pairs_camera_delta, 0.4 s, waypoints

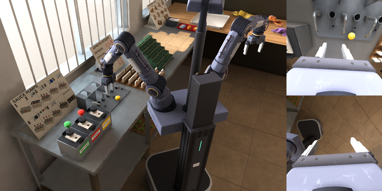R 772 -312 1783, 0 79 62, 95 -19 24, 110. L -235 -39 1768, 0 79 61, 46 -54 70, 50. Base. Camera 1232, 0 -79 -62

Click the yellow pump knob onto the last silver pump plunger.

R: position x=+0 y=+0 z=+0 | L: position x=+40 y=+17 z=+125 rotation rx=+0.3 ry=-0.1 rz=+0.0 | base forward=+0 left=+0 turn_left=+0.0
